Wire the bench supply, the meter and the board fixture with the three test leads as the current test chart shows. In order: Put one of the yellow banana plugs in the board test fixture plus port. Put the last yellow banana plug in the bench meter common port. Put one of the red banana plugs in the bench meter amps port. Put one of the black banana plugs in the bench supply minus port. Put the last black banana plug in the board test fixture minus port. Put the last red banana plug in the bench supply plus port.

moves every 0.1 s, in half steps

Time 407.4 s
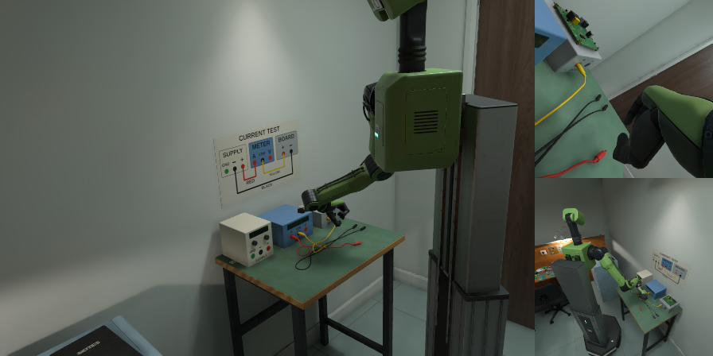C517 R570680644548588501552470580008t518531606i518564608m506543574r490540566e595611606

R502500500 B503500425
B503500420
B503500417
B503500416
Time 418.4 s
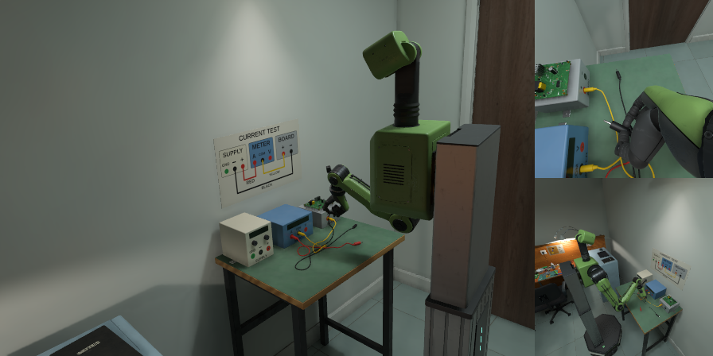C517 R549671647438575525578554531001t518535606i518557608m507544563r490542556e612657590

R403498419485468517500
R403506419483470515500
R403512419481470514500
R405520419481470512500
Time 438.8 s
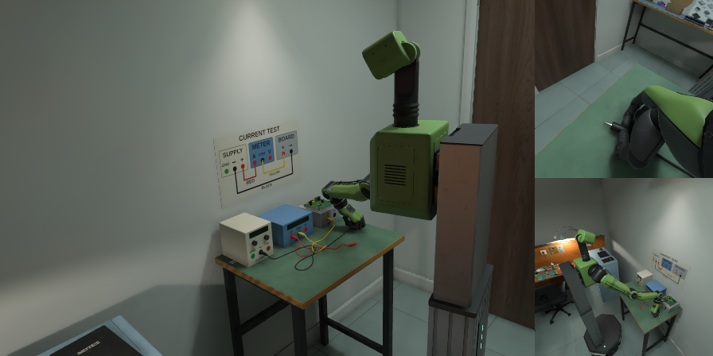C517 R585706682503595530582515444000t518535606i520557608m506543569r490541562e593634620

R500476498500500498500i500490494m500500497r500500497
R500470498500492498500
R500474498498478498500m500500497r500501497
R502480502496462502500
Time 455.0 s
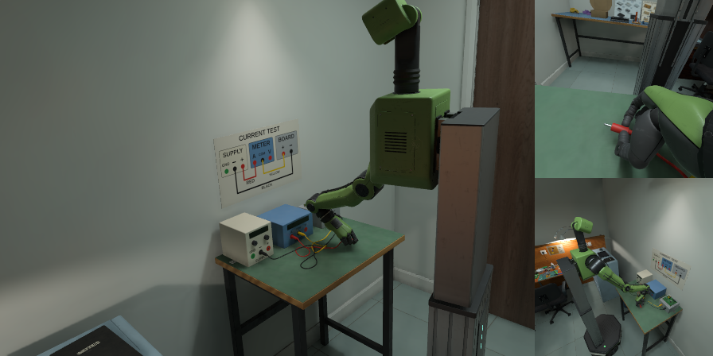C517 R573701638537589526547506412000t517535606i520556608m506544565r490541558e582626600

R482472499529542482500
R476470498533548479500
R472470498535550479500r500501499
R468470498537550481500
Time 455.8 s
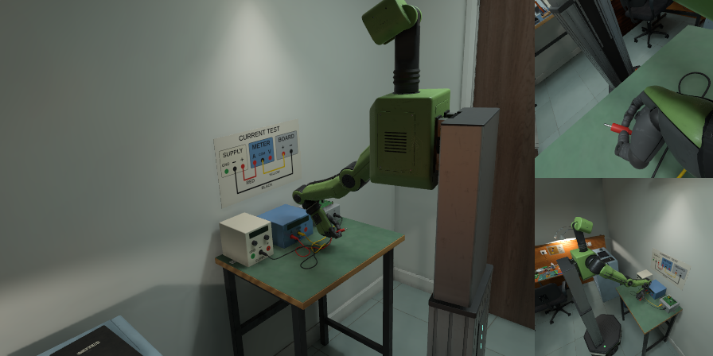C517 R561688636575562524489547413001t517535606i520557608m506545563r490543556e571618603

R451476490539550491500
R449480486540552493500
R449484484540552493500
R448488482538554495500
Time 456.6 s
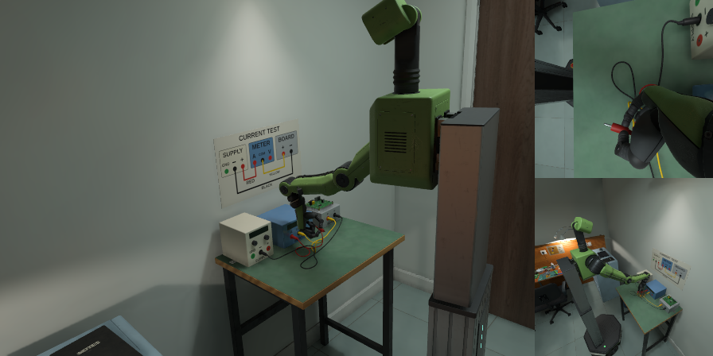C517 R541681629586551490449582476001t518535606i520557608m506545563r490543556e565616599

R446500478530556504500
R446502480531558506500
R448504478529560506500
R448504478525560508500
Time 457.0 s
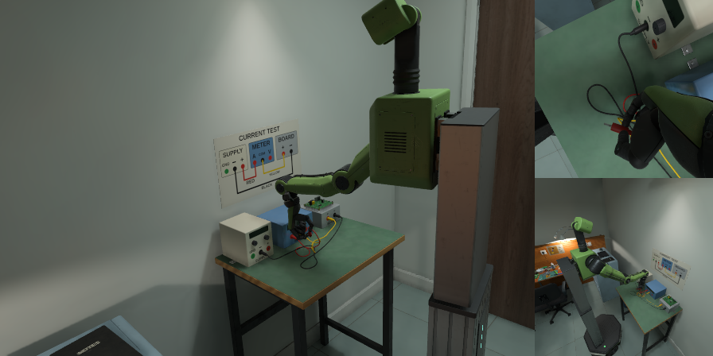C517 R530682624575558468444582516001t518535606i520557608m506545563r490543556e564618596

R450504482523560508500
R453506484521560510500
R453508484519562511500
R455510485517562513500
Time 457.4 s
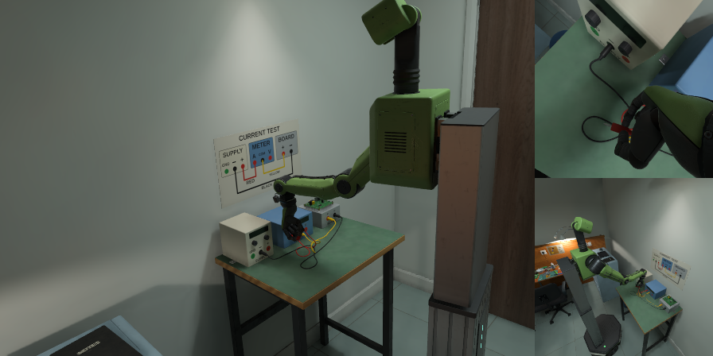C517 R519684619553568450454573551001t518535606i520557608m506545563r490543556e565621592

R457510489515562513500
R459512489513562515500
R459512493511562515500
R463516495509562515500
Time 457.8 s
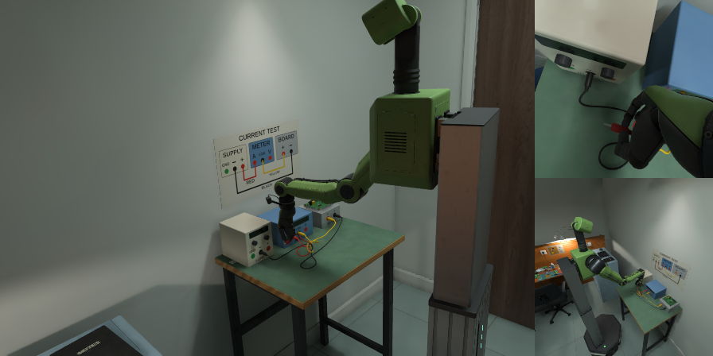C517 R509686617521577440475563573001t518535606i520557608m506545563r490543556e567624587

R466518497507562517500
R470524496505564518500
R472524498504564520500
R478526500502562520500
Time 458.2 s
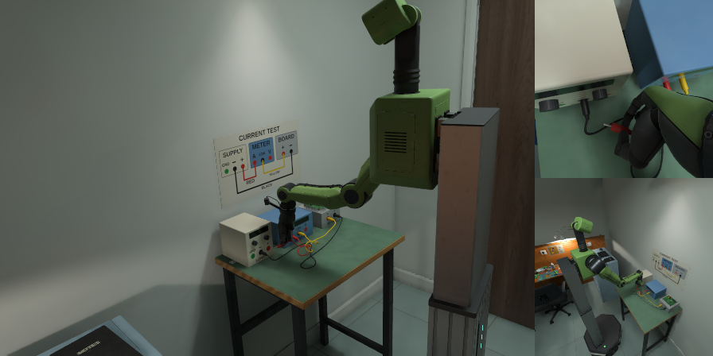C517 R501691617485580443503558581001t518535606i520557608m506545563r490543556e570627583

R480526502502562520500t503510495
R484524501498562522500
R488524501496560522500
R492520501496558522500
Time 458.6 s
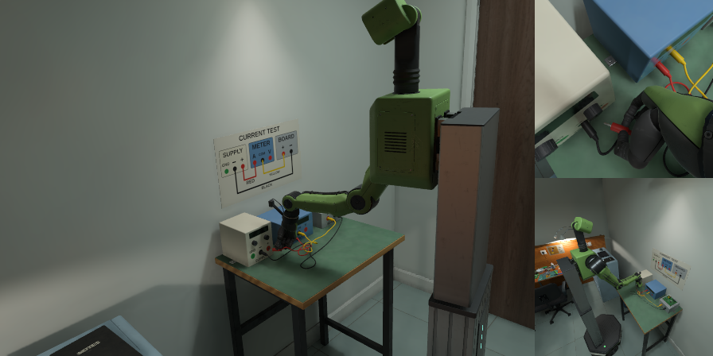C517 R496696617451575456529562573001t519535606i520557608m506545563r490543556e574631578

R494514500494554521500
R498510500493546519500
R500506500493540517500
R502502498495532512500t500511495i501489494
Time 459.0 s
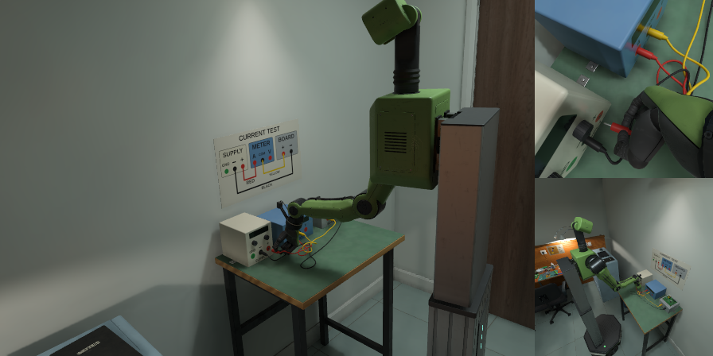C517 R494698618429565474542569558001t519535606i520557608m506545563r490543556e578634574

R502500498495524510500
R500498500496514506500
R500500500498506502500
R500500500
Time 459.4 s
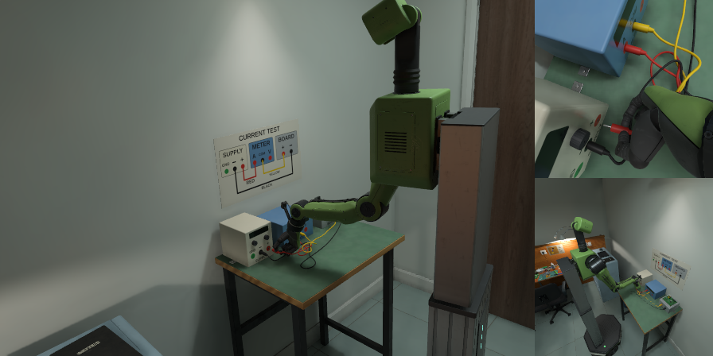C517 R494697618423561481545573551000t517535607i521556608m506545563r490543556e580635572

hold
hold
R496500502492510495500
R492500505485518491500
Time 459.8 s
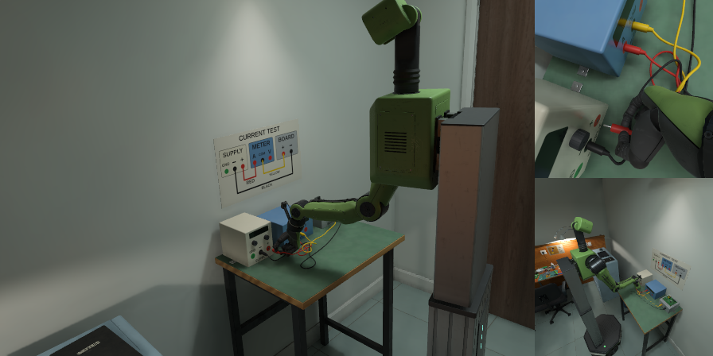C517 R494698618423562482548573548000t517535607i521556608m506545563r490543556e579635573

R490498507487514491500
R492500507
R494500506
R496500506
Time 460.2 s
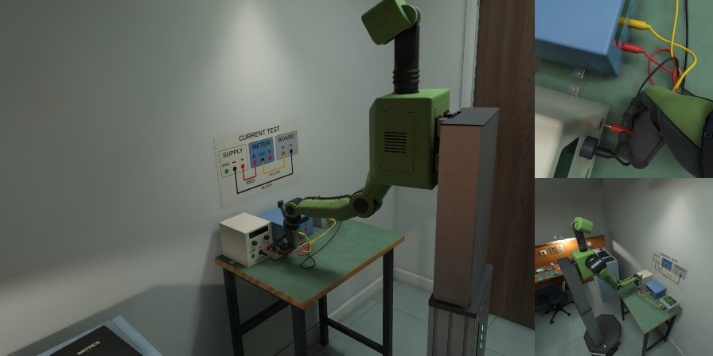C517 R493698619425564483553574541000t517535607i521556608m506545563r490543556e575632576

R494498506
R492500507
R492500507500500500500
R494498506
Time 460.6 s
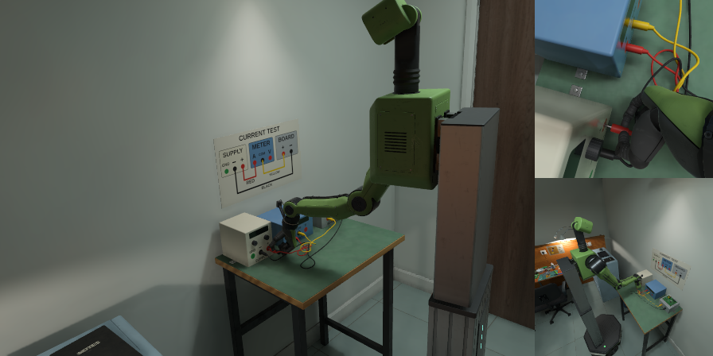C517 R492698621425564483553574541000t517535607i521556608m506545563r490543556e574631577

R496498506
hold
hold
hold
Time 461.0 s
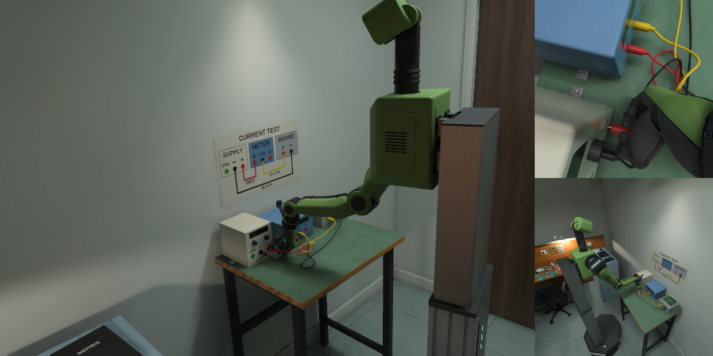C517 R492698621425564483554574541000t516535607i521556608m506545563r490543556e573631577

R492496507504498502500t503517490i501484490
R489496511506494504500t504522485i502480485
R485494513t504523485i503479485
R487496511
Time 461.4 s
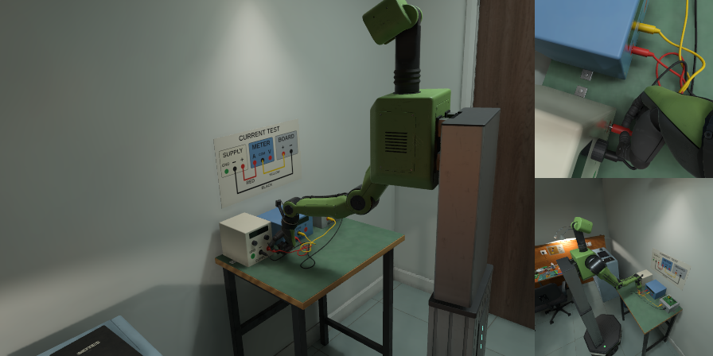C517 R491697622425564483552573544000t515535607i519556609m506545563r490543556e573631578

R485494511
R483494513i505479484
R481494515
R479492518
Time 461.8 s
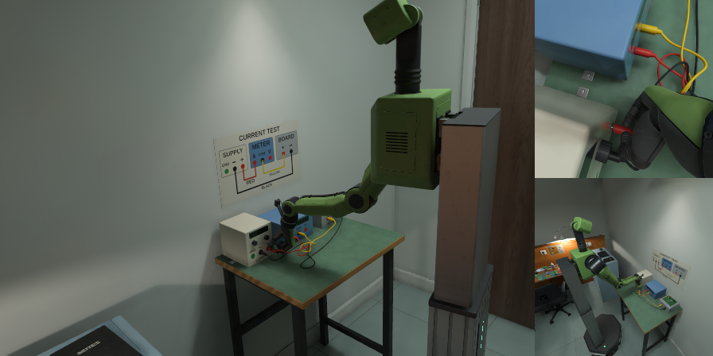C517 R490697623425564483552573544000t513536606i518557609m506545563r490543556e572630579

R479492516
R481494515
R485494511
hold
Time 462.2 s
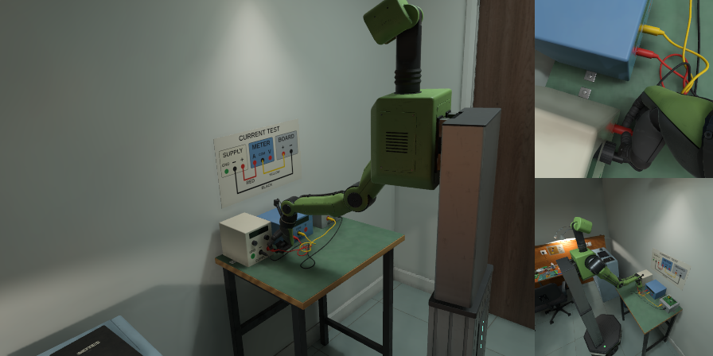C517 R489697624425564483552573544000t513536606i518557609m506545563r490543556e570629580

hold
R494498504t504512494i503488493
R502500498t500501500i500499500
R502500498t499498500i499501500
Rt499497500i498503500
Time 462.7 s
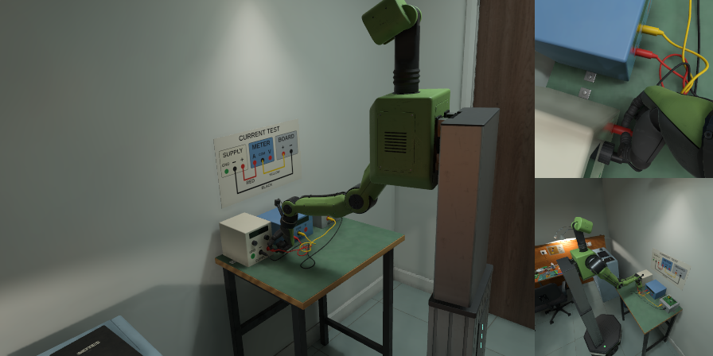C517 R489697624424563483552573545001t513535607i519557609m506545563r490543556e572630579

Rt500496500i499504500
Rt501492499i499509499m500499503r500499502
Rt501486500i498515499m500500506r500499505
R502498498t502489500i498514499m500500506r500497506
